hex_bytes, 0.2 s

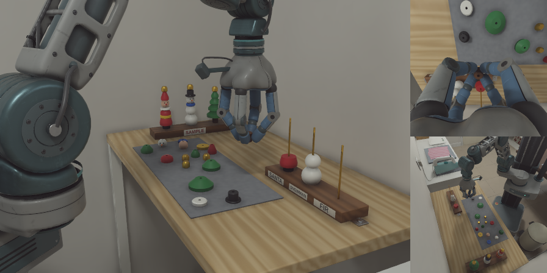R 81 246 807, 0 100 0, 39 0 92, 15, tips 0 -17 157, 17 0 157, 0 17 157, -17 0 157. Camera 370, -1 30 95, 100 2 0

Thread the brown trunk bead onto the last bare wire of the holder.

5CE7B17627F780E7CAFFE800800800800800800800800800800800800
